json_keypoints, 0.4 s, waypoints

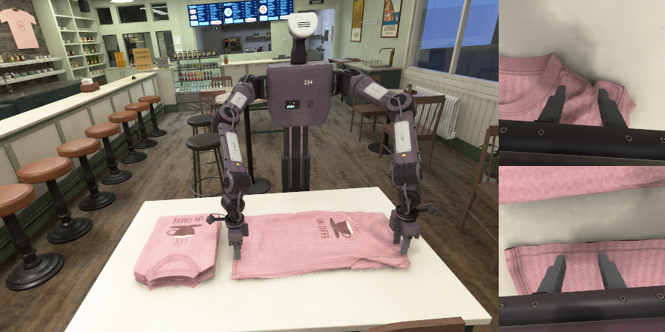R 604 -271 31, 0 0 -100, -100 -6 0, 44. L 586 314 33, 0 0 -100, 100 6 0, 44. Base. Camera 1416 -132 752, -90 -8 -42, -6 100 -7
{"right": {"points": [605.0, -271.0, 150.8, 636.4, -268.6, 30.6, 572.5, -272.7, 30.9]}, "left": {"points": [586.1, 313.5, 152.5, 618.1, 315.5, 32.6, 554.6, 311.6, 32.4]}, "base": [0.0, 0.0, 0.000]}

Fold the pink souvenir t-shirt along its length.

{"right": {"points": [605.4, -271.1, 127.8, 636.8, -268.6, 7.7, 572.9, -272.8, 8.0]}, "left": {"points": [585.9, 313.0, 131.7, 617.8, 315.0, 11.8, 554.3, 311.2, 11.7]}, "base": [0.0, -0.1, 0.000]}
